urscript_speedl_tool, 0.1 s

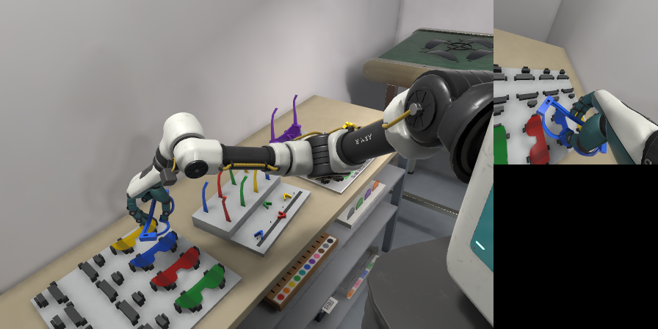R -257 526 584, 0 100 0, -100 0 0, 29, tips 15 23 124, 24 67 125, 6 67 125, -10 43 56, -22 42 51. Base. Camera 697, -5 56 82, 100 9 0

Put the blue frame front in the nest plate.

speedl(in_tool([0.005, 0.005, 0.001, 0.02, -0.02, 0.00]), a=5)
rq_move(218)
set_thumb([0.000, 0.000, 0.000])
set_index([0.000, 0.000, 0.000])
set_middle([0.000, 0.000, 0.000])
set_ring([0.000, 0.000, 0.000])
set_little([0.000, 0.000, 0.000])
set_base([-0.020, -0.027, -0.09])
